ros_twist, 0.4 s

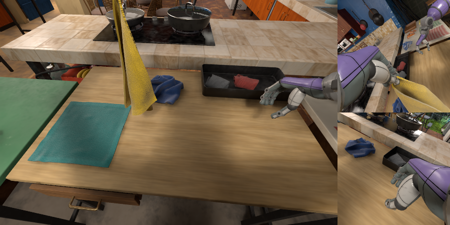R 480 -312 972, -3 30 -95, 99 11 0, 41, tips 15 19 124, 21 75 125, 4 75 125, -13 75 121. L 538 100 1252, 8 -23 -97, -30 92 -25, 0, tips 15 -41 126, 21 -54 127, 4 -51 127, -13 -47 122. Base. Head 0 49. Camera 166 0 1306, 66 0 -75, 0 -100 0

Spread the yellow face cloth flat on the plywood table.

right_twist: {linear: {x: 0.000, y: 0.000, z: 0.000}, angular: {x: 0.00, y: 0.00, z: 0.00}}
right_gripper: {position: 0.041}
right_thumb: {thumb_x: 0.000, thumb_y: 0.000, thumb_z: 0.000}
right_index: {index_x: 0.000, index_y: 0.000, index_z: 0.000}
right_middle: {middle_x: 0.000, middle_y: 0.000, middle_z: 0.000}
right_ring: {ring_x: 0.000, ring_y: 0.000, ring_z: 0.000}
left_twist: {linear: {x: 0.000, y: 0.000, z: 0.000}, angular: {x: 0.00, y: 0.00, z: 0.00}}
left_gripper: {position: 0.000}
left_thumb: {thumb_x: 0.000, thumb_y: 0.000, thumb_z: 0.000}
left_index: {index_x: 0.000, index_y: 0.000, index_z: 0.000}
left_middle: {middle_x: 0.000, middle_y: 0.000, middle_z: 0.000}
left_ring: {ring_x: 0.000, ring_y: 0.000, ring_z: 0.000}
cmd_vel: {linear: {x: 0.000, y: 0.000}, angular: {z: 0.000}}
head: {pan: 0.00, tilt: 0.00}
